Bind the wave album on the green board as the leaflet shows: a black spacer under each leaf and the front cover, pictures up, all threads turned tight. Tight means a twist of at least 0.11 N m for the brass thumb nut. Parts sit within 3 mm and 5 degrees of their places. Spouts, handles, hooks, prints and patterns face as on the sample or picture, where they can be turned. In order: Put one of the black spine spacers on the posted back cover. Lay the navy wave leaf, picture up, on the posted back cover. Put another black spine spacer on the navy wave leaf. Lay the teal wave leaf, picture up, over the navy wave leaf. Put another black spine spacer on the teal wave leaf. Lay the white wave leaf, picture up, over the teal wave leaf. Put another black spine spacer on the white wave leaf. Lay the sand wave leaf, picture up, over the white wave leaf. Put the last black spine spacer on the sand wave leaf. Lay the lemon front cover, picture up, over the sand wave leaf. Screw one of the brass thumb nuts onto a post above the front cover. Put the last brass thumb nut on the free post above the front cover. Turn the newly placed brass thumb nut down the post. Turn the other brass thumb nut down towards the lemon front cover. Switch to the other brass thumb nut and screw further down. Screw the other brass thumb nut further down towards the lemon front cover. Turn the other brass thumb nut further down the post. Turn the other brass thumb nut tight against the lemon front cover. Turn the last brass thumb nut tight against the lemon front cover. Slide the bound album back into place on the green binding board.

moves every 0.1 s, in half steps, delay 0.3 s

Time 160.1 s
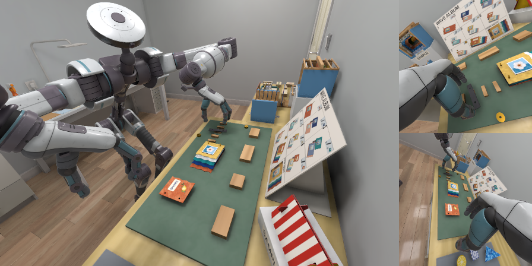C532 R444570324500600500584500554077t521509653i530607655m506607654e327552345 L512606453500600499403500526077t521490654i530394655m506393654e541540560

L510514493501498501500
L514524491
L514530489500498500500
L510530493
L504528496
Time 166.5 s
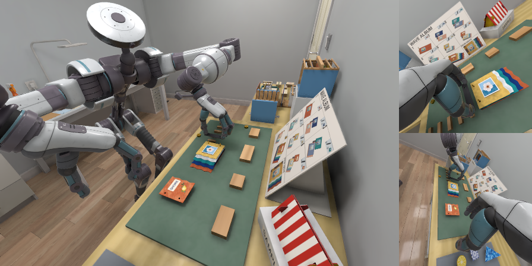C532 R444570324500600500584500554077t521509653i530607655m506607654e327552345 L510606422500600500410500544069t521487653i530399655m506395654e541539533

hold
L499502496
L497504489
L496506482
L493506479
L493506482
L494506486
L497508489
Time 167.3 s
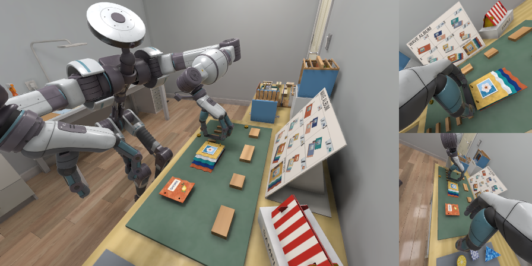C532 R444570324500600500584500554077t521509653i530607655m506607654e327552345 L510607420500600500410500544069t521487653i530399655m506395654e541539531

L497508492
hold
L500502497
hold
hold
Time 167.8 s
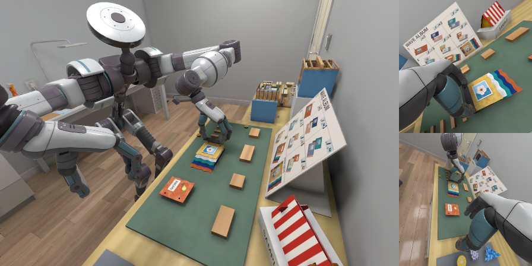C532 R444570324500600500584500554077t521509653i530607655m506607654e327552345 L509609416500600500410500544069t521487653i530399655m506395654e540540527

hold
L500502500
L501504501
L503506500
L503506500
L503506500
hold
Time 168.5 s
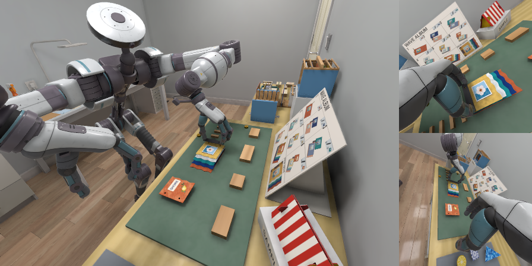C532 R444570324500600500584500554077t521509653i530607655m506607654e327552345 L509609416500600500410500544069t521487653i530399655m506395654e540541527

L501504501
L500506500
L500508500
L500510500e497494494
Le500496500
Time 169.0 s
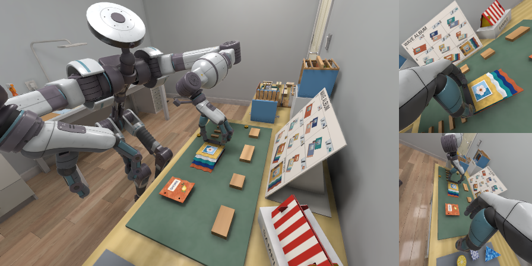C532 R444570324500600500584500554077t521509653i530607655m506607654e327552345 L509610416500600500410500544069t521487653i530400655m506395654e540542527

hold
hold
hold
L500504500
L500500500
